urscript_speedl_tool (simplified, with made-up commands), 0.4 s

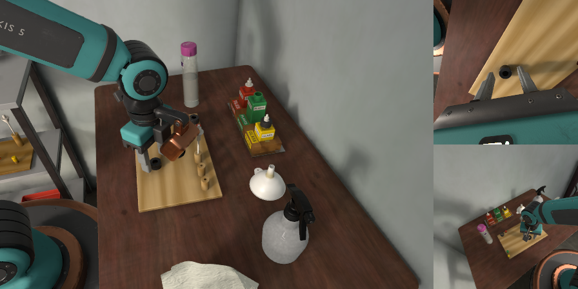R -131 488 452, 0 100 0, 48 0 88, 49. Camera 522, 1 70 72, 100 -2 0

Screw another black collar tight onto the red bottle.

speedl(in_tool([0.000, 0.000, 0.014, 0.00, 0.00, 0.00]), a=5)
rq_move(140)
